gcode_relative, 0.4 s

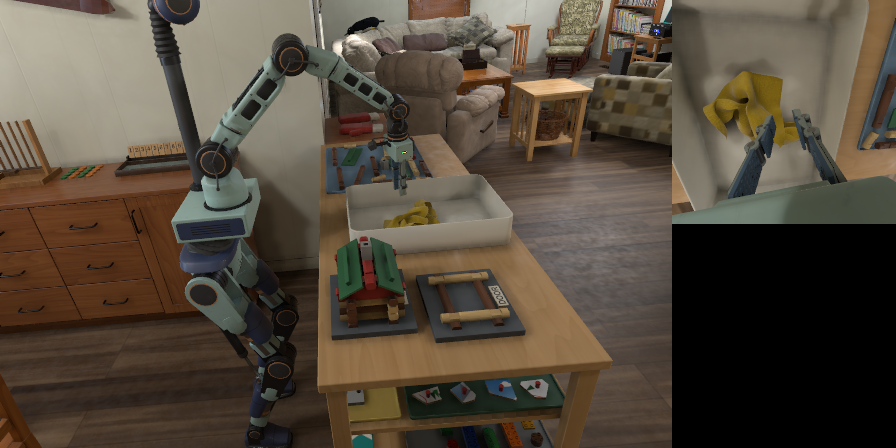R 582 107 139, 4 14 -99, -26 96 12, 33. Base. Camera 381 -1233 764, -2 87 -49, 100 -3 -9

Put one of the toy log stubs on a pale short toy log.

G91 G1 X-5.5 Y109.1 Z1.5 A0.7 B-1.2 C4.0 S32.9
